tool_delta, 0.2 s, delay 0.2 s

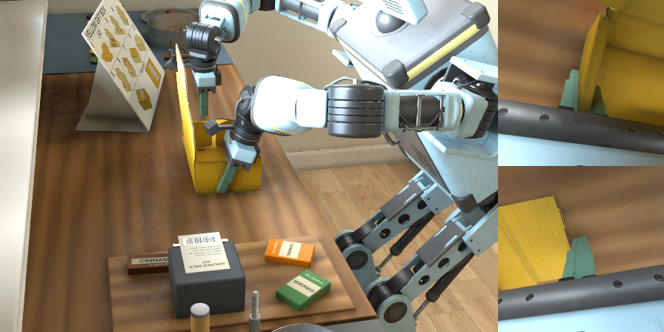R -103 799 1764, 0 100 1, -20 -1 98, 0. L -41 804 1376, -36 93 -7, -19 0 98, 9. Base. Camera 823, 1 48 88, 100 -2 0

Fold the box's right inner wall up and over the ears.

R499491513499499502500 L497499512500501500498
